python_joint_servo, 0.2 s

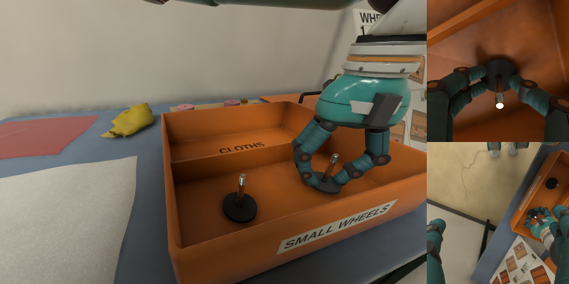R joints 112 52 -48 115 124 -110 8, 293 -83 343, 0 0 -100, 0 100 0, 126, tips 0 -75 146, 12 74 147, -12 74 147. L joints 88 44 -79 102 -95 81 21, 432 72 29, 1 0 -100, 56 -83 1, 27, tips 0 22 145, 12 -22 146, -12 -22 147. Torso joints 478. Base. Head 45 30. Camera 172 64 197, 61 61 -50, 71 -71 0
right.servo_j([1.950, 0.906, -0.841, 2.000, 2.158, -1.923, 0.140])
right.gripper.move(0.126)
right.move_thumb(0.000, -0.075, 0.146)
right.move_index(0.012, 0.074, 0.147)
right.move_middle(-0.012, 0.074, 0.147)
left.servo_j([1.529, 0.766, -1.372, 1.787, -1.660, 1.421, 0.366])
left.gripper.move(0.027)
left.move_thumb(0.000, 0.022, 0.145)
left.move_index(0.012, -0.022, 0.146)
left.move_middle(-0.012, -0.022, 0.147)
torso.move(0.478)
base.move(0.000, 0.000, 0.000)
head.move(0.786, 0.523)

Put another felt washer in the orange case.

left.servo_j([1.524, 0.764, -1.375, 1.785, -1.667, 1.416, 0.366])
left.gripper.move(0.013)
left.move_thumb(0.000, 0.014, 0.142)
left.move_index(0.012, -0.016, 0.145)
left.move_middle(-0.012, -0.015, 0.145)
